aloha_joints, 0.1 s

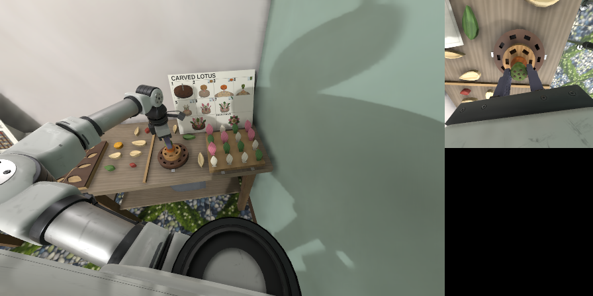R joints -88 106 97 100 75 81 -134, 647 319 906, 0 1 -100, -83 -56 0, 32. Torso joints 599. Base. Camera 247 13 1387, 64 10 -76, 16 -99 0
[-1.529, 1.856, 1.688, 1.737, 1.311, 1.414, -2.334, 0.30, 0.599, 0.000, 0.000, 0.000]

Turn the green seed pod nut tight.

[-1.534, 1.821, 1.657, 1.738, 1.341, 1.445, -1.818, 0.20, 0.599, 0.000, 0.000, 0.000]
